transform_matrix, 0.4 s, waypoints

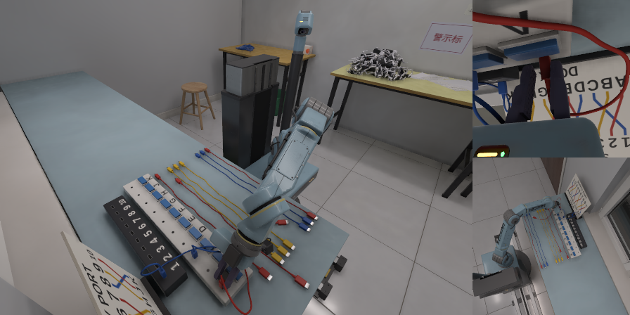R 319 -637 46, 1 -62 -78, 100 1 0, 19. Base. Camera 478 -782 555, -55 58 -60, 72 70 2
matrix: -0.005 1.000 0.008 0.319 0.784 0.009 -0.620 -0.637 -0.620 0.003 -0.784 0.046; gripper: 0.019
base: 0.000 0.000 0.000

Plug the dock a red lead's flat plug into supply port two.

matrix: 0.272 0.959 0.083 0.320 0.908 -0.227 -0.353 -0.563 -0.319 0.171 -0.932 0.131
